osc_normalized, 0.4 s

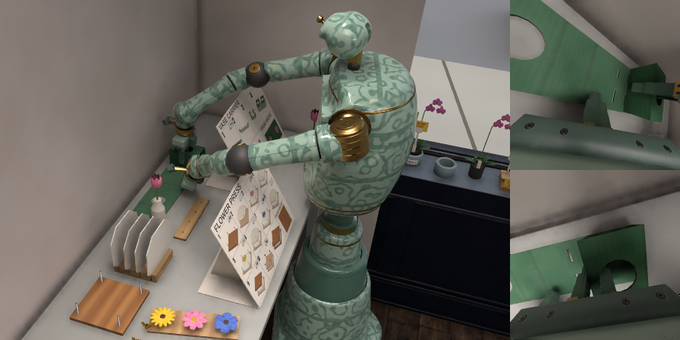R 601 -158 36, 7 -1 -100, -22 -98 0, 16. L 575 -45 18, 42 -52 -75, -14 -85 51, 0. Base. Camera 187 1600 1303, 6 -81 -59, -99 -11 4

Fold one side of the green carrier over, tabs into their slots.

[-0.017, -0.058, -0.004, 0.000, 0.000, 0.000, 0.76, 0.000, 0.000, 0.000, 0.000, 0.000, 0.000, 1.00, 0.000, 0.000, 0.000]
